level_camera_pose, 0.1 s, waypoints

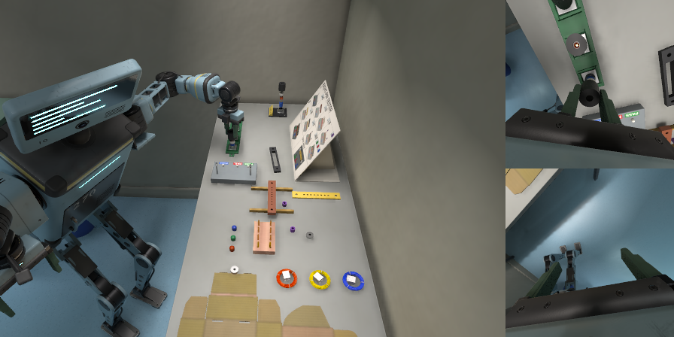R -496 706 409, 0 100 0, -45 0 -89, 110. L -98 889 1281, 0 100 0, 84 0 -55, 33. Base. Camera 983, 0 65 76, 100 0 0
R376676352500600500455500411110 L475722570500600500584500445033 B500500500

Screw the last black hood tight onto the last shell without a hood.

L476722570500600500600500507031
